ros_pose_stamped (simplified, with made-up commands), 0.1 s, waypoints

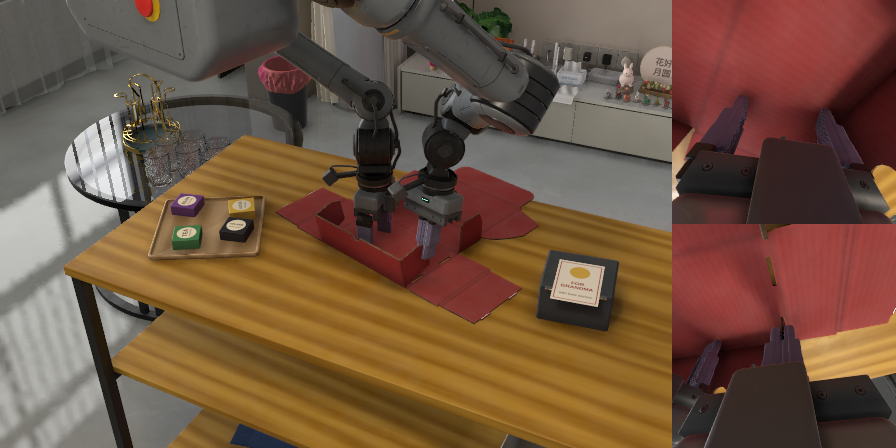R 365 -128 57, -19 1 -98, -5 -100 0, 3. L 380 12 15, 0 0 -100, -95 -33 0, 83. Base. Camera -628 -902 933, 59 60 -54, 69 -72 -4
right_pose: {position: {x: 0.3645, y: -0.1275, z: 0.0568}, orientation: {x: -0.995, y: 0.024, z: 0.096, w: 0.003}}
right_gripper: {position: 0.0031}
left_pose: {position: {x: 0.3802, y: 0.0116, z: 0.0148}, orientation: {x: -0.814, y: 0.581, z: 0.002, w: 0.001}}
left_gripper: {position: 0.0830}
base: {forward: 0.0000, left: 0.0000, turn_left: 0.000}

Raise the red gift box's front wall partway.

right_pose: {position: {x: 0.3576, y: -0.1281, z: 0.0498}, orientation: {x: -0.995, y: 0.029, z: 0.094, w: 0.005}}
right_gripper: {position: 0.0131}
left_pose: {position: {x: 0.3795, y: 0.0120, z: 0.0049}, orientation: {x: -0.813, y: 0.582, z: 0.001, w: 0.000}}
left_gripper: {position: 0.0836}
base: {forward: 0.0004, left: -0.0001, turn_left: 0.000}
